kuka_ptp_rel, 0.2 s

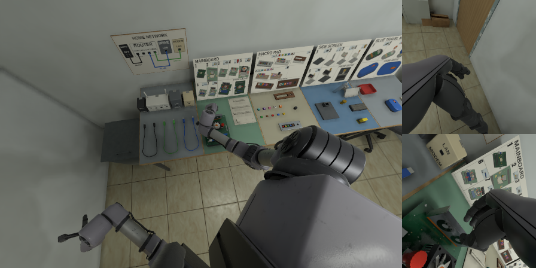R joints -1 11 79 -36 -69 47, 399 -477 100, -29 -35 -89, 73 -68 4, 24, tips 15 27 124, 22 66 125, 5 66 125, -11 40 66, -27 38 59. L joints 5 2 94 -35 -81 149, 501 404 216, 75 17 -65, 52 -75 41, 96, tips 15 12 123, 26 -105 124, 5 -106 125, -16 -106 122, -40 -102 103. Torso joints 638. Base. Camera 193 -45 925, 21 -29 -93, -81 -59 0

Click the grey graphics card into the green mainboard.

R: PTP_REL {A1 -0.05, A2 0.04, A3 0.41, A4 0.12, A5 -0.29, A6 -0.23}
R: GRIP(23.7)
